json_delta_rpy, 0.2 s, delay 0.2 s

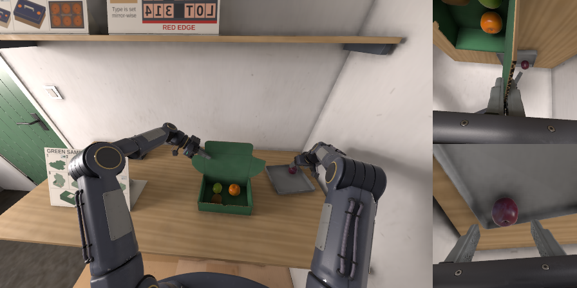R 684 -405 946, 45 2 -89, -3 100 0, 71. L 581 103 1071, 0 -82 -57, 100 0 0, 3. Base. Camera 54 15 1557, 79 8 -61, 10 -100 0

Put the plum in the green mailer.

{"right": {"position": {"x": 9.9, "y": 1.2, "z": -20.3}, "rotation": {"roll": -0.1, "pitch": -0.1, "yaw": -0.5}}, "left": {"grip": 0.04}, "base": {"forward": -0.3, "left": 0.4, "turn_left": 0.0}}
